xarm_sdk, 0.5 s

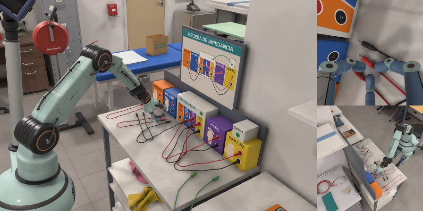R 622 211 881, 52 -10 -85, -83 17 -53, 20, tips 0 -18 133, 16 9 132, -15 9 132. Camera -59 -963 1677, 44 77 -47, 87 -49 1
arm.set_servo_cartesian([621.6, 210.7, 880.8, -148.0, 0.2, -101.4])
arm.set_gripper_position(119)
arm.move_thumb(0.0, -18.0, 132.8)
arm.move_index(15.6, 9.1, 132.4)
arm.move_middle(-15.3, 9.0, 132.4)

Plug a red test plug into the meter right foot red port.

arm.set_servo_cartesian([626.9, 209.2, 862.9, -147.6, 0.1, -101.8])
arm.set_gripper_position(121)
arm.move_thumb(0.0, -18.2, 132.8)
arm.move_index(15.8, 9.3, 132.4)
arm.move_middle(-15.5, 9.0, 132.4)
